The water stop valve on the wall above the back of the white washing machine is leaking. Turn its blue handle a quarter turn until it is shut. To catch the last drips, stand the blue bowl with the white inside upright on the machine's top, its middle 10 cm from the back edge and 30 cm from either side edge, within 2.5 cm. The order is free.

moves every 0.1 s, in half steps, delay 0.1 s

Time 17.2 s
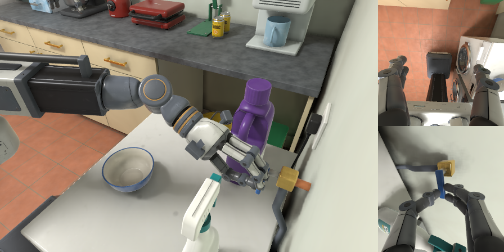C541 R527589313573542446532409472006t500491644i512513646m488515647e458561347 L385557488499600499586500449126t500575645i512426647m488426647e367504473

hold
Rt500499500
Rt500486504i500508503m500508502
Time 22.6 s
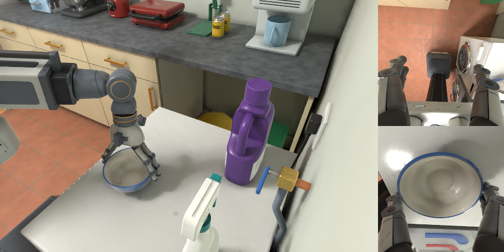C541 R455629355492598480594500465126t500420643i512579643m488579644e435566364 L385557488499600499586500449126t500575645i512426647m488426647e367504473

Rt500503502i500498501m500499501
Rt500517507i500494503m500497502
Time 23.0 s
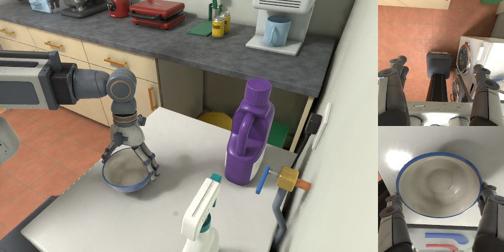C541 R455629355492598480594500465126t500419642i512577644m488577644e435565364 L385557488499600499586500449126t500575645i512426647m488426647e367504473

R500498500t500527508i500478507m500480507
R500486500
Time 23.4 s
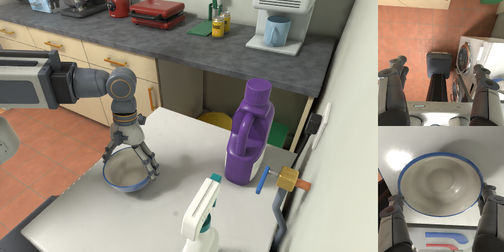C541 R455627355492598481594500465126t500422643i512577645m488577645e435564364 L385557488499600499586500449126t500575645i512426647m488426647e367504473

R498462499
R498474499
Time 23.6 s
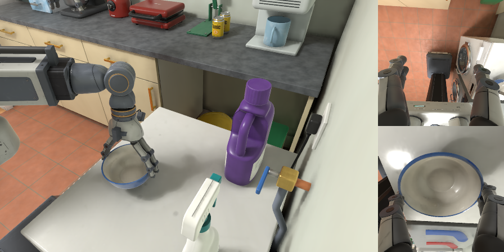C541 R455624355493598481594500465126t500422643i512577644m488577645e434562364 L385557488499600499586500449126t500575645i512426647m488426647e367504473

hold
hold
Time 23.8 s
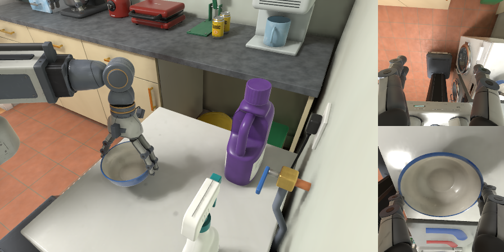C541 R455622355492598480594500465126t500422643i512577644m488577645e434560364 L385557488499600499586500449126t500575645i512426647m488426647e367504473

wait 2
R512496493500494500500
R530496487500486500500
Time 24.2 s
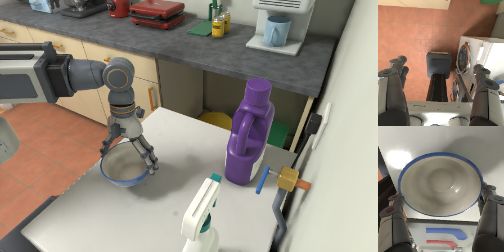C541 R455622355492598480594500466126t500422643i512577645m488577645e435560364 L385557488499600499586500449126t500575645i512426647m488426647e367504473

R551496480501478498500
R565496473501472498500
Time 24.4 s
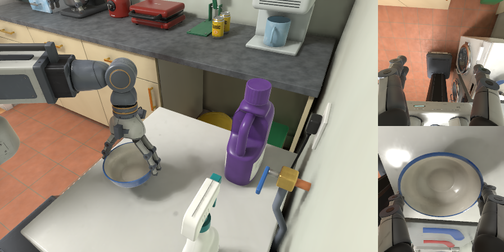C541 R458622354493598480595500470126t500422643i512577645m488577645e437560363 L385557488499600499586500449126t500575645i512426647m488426647e367504473

R579498467500468500500
R586498464500464500500
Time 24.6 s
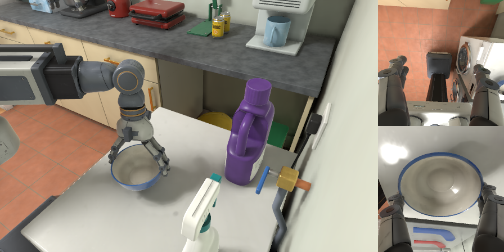C541 R466622350496598480598500482126t500422643i512577645m488577645e446560360 L385557488499600499586500449126t500575645i512426647m488426647e367504473

R588496463500464500500
R589496461499466498500
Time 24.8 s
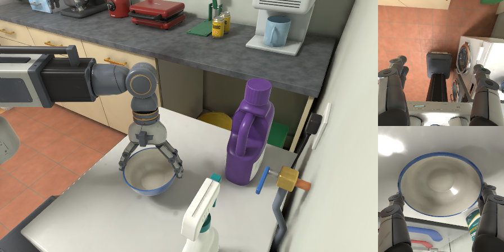C541 R476623347498598480600501495126t500422643i512577645m488577645e454561357 L385557488499600499586500449126t500575645i512426647m488426647e367504473

R591496462499470498500
R589496461501472498500
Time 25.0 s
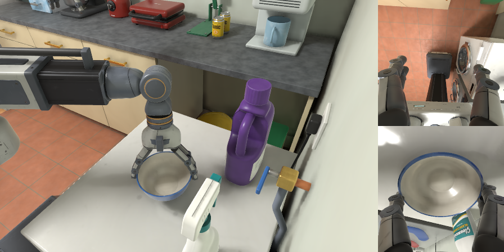C541 R483623343500598479600501504126t500422643i512577645m488577645e458561356 L385557488499600499586500449126t500575645i512426647m488426647e367504473

R588496463501476498500
R584494462499480498500
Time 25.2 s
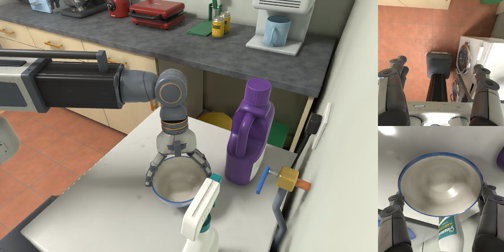C541 R495623338503598480599501517126t500422643i512577645m488577645e470561350 L385557488499600499586500449126t500575645i512426647m488426647e367504473

R579494465499484498500i500478507m500482506
R573494465500486500500
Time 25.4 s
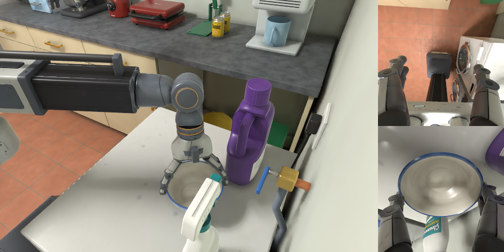C541 R502623335504598480598500522126t500422643i512577645m488577645e474561349 L385557488499600499586500449126t500575645i512426647m488426647e367504473

R568494468500488500500
R565496472501490498500
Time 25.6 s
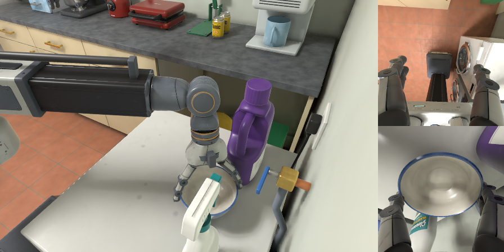C541 R512623331505598480596501528126t500422643i512577645m488577645e485561344 L385557488499600499586500449126t500575645i512426647m488426647e367504473

R557500473501492498500
R547506477501494498500
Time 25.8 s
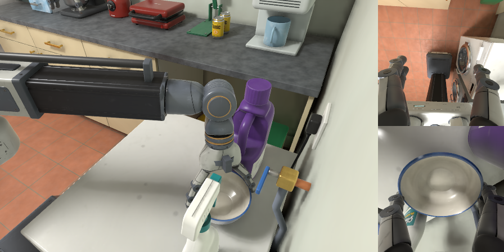C541 R519623328506598481595500531126t500422643i512577645m488577645e491562341 L385557488499600499586500449126t500575645i512426647m488426647e367504473

R526514486
R509520496
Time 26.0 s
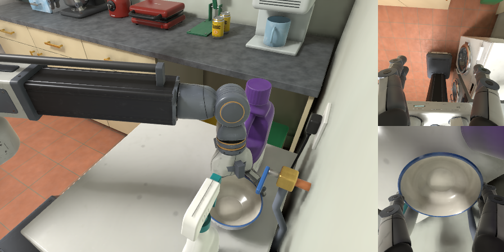C541 R523625325507598481594500533126t500422643i512577645m488577645e495563339 L385557488499600499586500449126t500575645i512426647m488426647e367504473

R498518499
R498512501
